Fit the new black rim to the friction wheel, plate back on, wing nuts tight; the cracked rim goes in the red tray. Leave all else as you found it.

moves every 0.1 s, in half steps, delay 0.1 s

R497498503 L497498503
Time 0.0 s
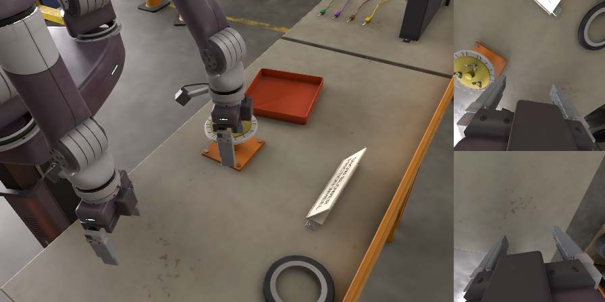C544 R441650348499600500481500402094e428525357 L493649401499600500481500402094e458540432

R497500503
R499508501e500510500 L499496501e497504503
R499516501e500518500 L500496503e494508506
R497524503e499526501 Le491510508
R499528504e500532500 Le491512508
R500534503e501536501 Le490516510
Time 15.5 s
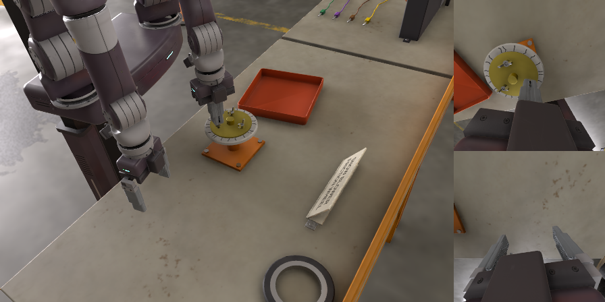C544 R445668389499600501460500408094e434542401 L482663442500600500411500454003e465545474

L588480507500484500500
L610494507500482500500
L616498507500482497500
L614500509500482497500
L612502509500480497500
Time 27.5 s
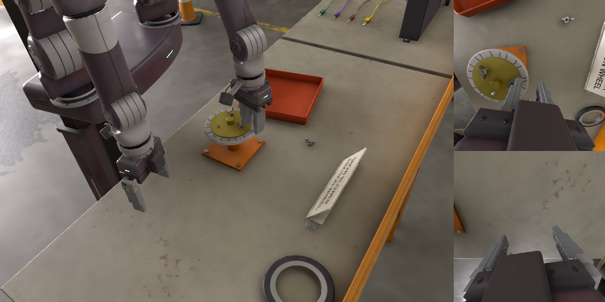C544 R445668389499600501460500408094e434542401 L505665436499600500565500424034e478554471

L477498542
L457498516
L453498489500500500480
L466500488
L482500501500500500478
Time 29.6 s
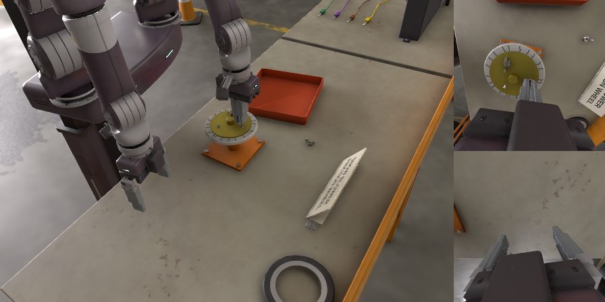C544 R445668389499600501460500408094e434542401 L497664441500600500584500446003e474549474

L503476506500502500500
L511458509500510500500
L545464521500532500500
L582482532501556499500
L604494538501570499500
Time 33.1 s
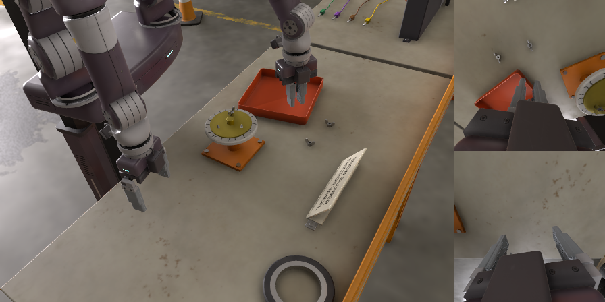C544 R445668389499600501460500408094e434542401 L532667460501600500403501474018e493556486

L390476487501566501500
L387488487500566503500
L387496487500564503500
L393500487501560501500
Re499500501 L412502490501550501500e462484481
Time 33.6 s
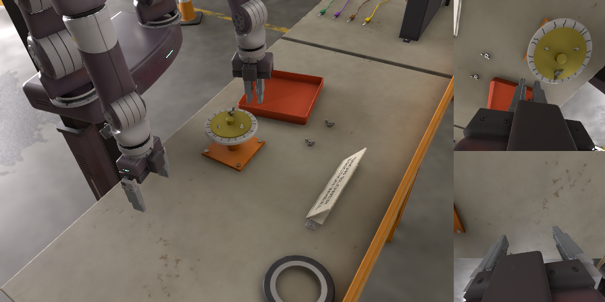C544 R445668389499600501460500408094e434542401 L504661457501600500405501532018e477544484

L436506495500536503500
L467504498500520503500
L489502500
hold
hold
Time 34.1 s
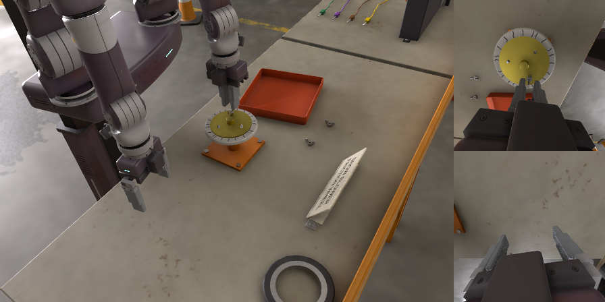C544 R445668389499600501460500408094e434542401 L491662455500600500418500557018e471542481

L497508503
L497516503
L499520501
L499518501
L497510503
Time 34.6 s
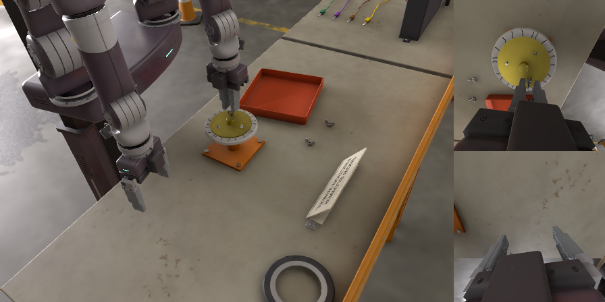C544 R445668389499600501460500408094e434542401 L491665455500600500418500557018e472544480

hold
hold
hold
L500500503500500500482
hold
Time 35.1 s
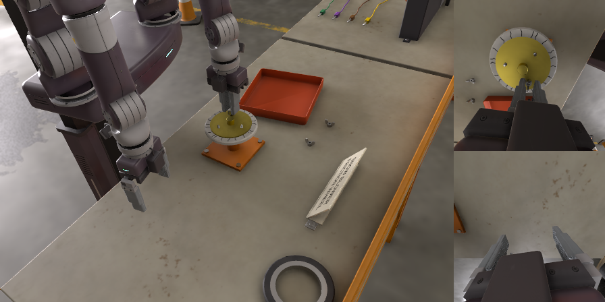C544 R445668389499600501460500408094e434542401 L490666455500600500418500557018e472545479

hold
hold
L497498503499478499500
L497498503499440501500
L497498503499410501500
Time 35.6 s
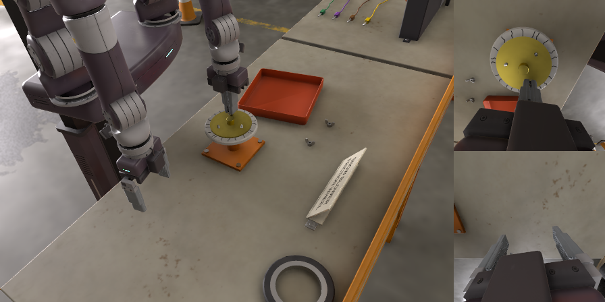C544 R445668389499600501460500408094e434542401 L491666455500600500415500552003e472545479

L497498503499400501500
L497498503499398501500
L497498503499398501500
L497498503497398500500
L497498503497400500500
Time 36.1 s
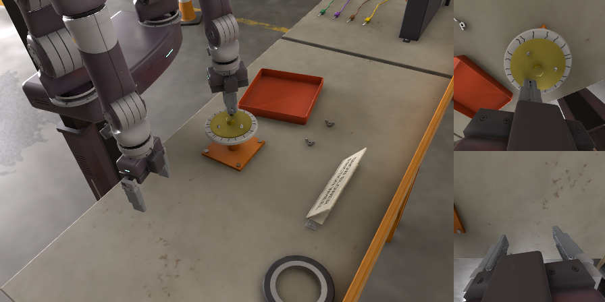C544 R445668389499600501460500408094e434542401 L491666455500600501405501469003e472545479

L499498501497400500500
L499498501497398500500
L499498501497420500500
L497498503497460500500
hold
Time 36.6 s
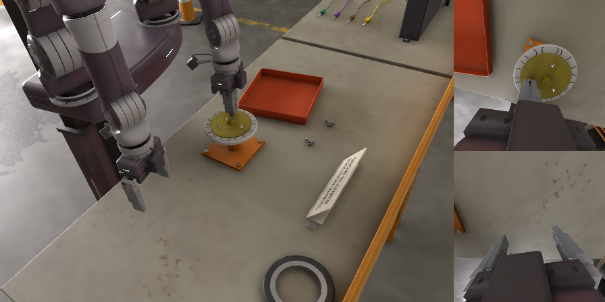C544 R445668389499600501460500408094e434542401 L491666455500600501462501408003e472546479

hold
L497498503499500499500
hold
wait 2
L497498503499502499521
L497496503
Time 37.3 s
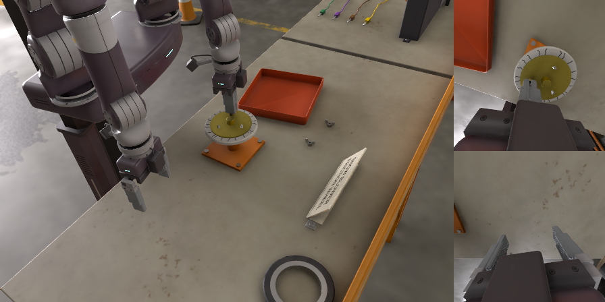C544 R445668389499600501460500408094e434542401 L491666455500600500467500406003e472546479

hold
L500496503499500499510
L503500509
L508502511
L525502506
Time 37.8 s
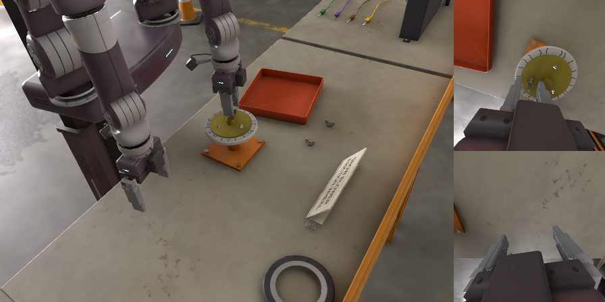C544 R445668389499600501460500408094e434542401 L491666456500600500467500406034e472545480

L544500502
L542498518
L523498541
L491498545
L461498538
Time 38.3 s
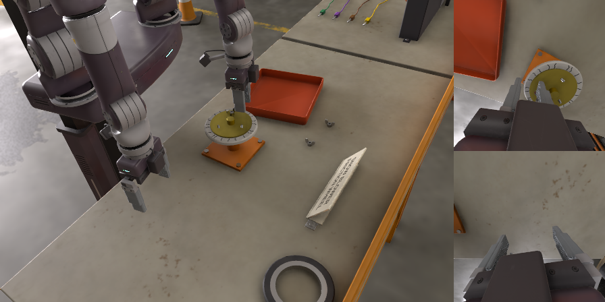C544 R445668388499600501460501408094e434542401 L499666460500600499467499406034e477546482

L443498527
L439498517
L454498487
L474500461
L506500458
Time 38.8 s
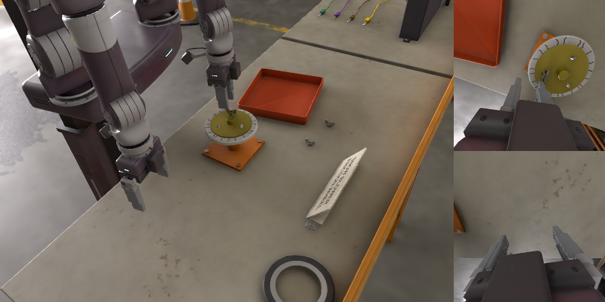C544 R445668389499600501460500408094e434542401 L487666462501600500467500406033e471543483

L537498467
L556496477
L560498487
L544500516
L522498543
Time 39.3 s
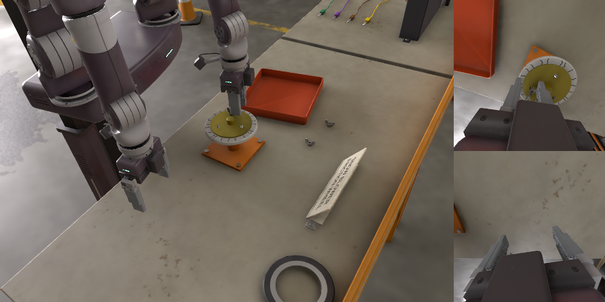C544 R445668389499600501460500408094e434542401 L497666456500600500466500406034e475546480

L491496548
L463498539
L444500526
L440500516
L454498487
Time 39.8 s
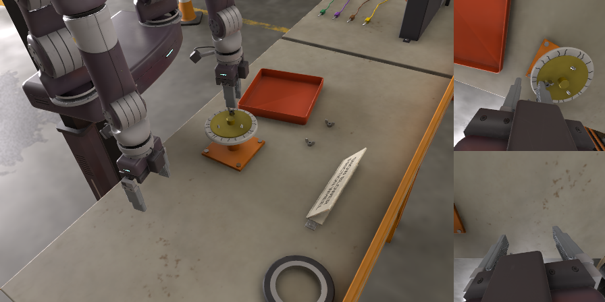C544 R445668389499600501460500408094e434542401 L491666465500600500467500406034e474544484

L474498461
L506498458
L536498468
L554498478
L558498485
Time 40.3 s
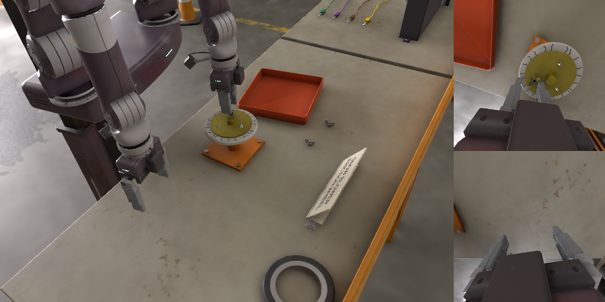C544 R445668389499600501460500408094e434542401 L491666457500600500466500406034e472545480

L545498515
L525498543
L488498548
L460498539
L444498526
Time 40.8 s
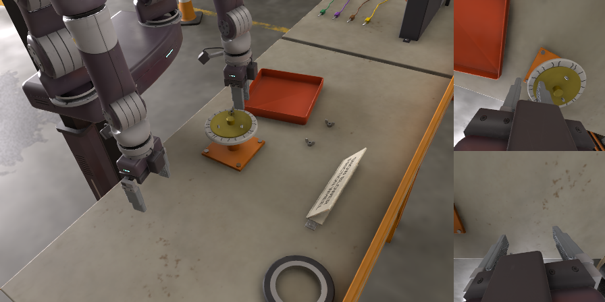C544 R445668389499600501460500408094e434542401 L497666462500600499467499406034e477545484

L440498516
L455498485
L474500461
L508498459
L537498469
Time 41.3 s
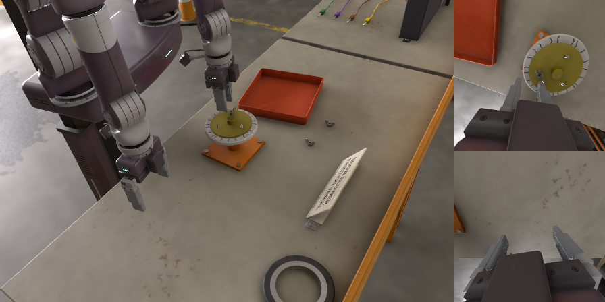C544 R445668389499600501460500408094e434542401 L486666460501600500467500406034e470543482

L554498481
L554498492
L542498518
L522498543
L489498547
